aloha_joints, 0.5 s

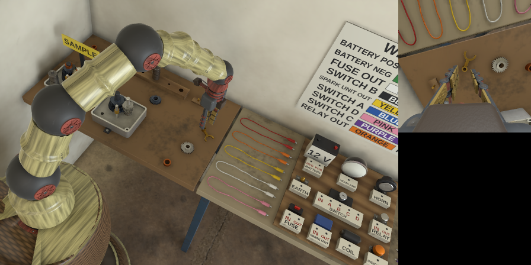R joints 20 27 29 77 0 47 78, 636 -221 61, 0 0 -100, -99 13 0, 33. Torso joints 172. Base. Camera -192 -467 1169, 56 18 -81, 50 -85 16
[0.350, 0.465, 0.514, 1.342, -0.002, 0.816, 1.355, 0.25, 0.172, 0.000, 0.000, 0.000]

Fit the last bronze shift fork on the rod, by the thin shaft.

[0.350, 0.497, 0.532, 1.334, -0.001, 0.773, 1.355, 0.25, 0.172, 0.000, 0.000, 0.000]
